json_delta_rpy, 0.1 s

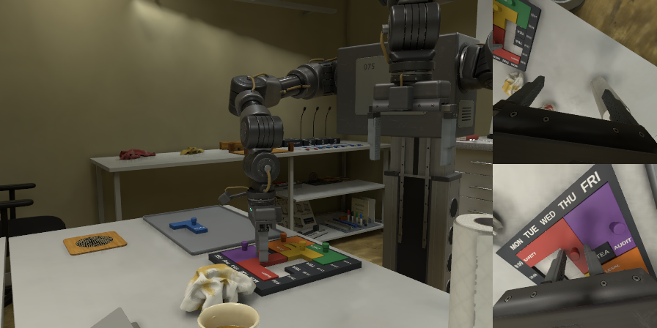R 576 -84 784, 0 0 -100, -59 -81 0, 34. L 578 259 1040, 0 0 -100, 0 100 0, 110. Camera 1250 557 1122, -69 -71 -13, -71 70 -2

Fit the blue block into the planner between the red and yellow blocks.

{"right": {"position": {"x": -0.4, "y": -0.2, "z": 10.0}}}
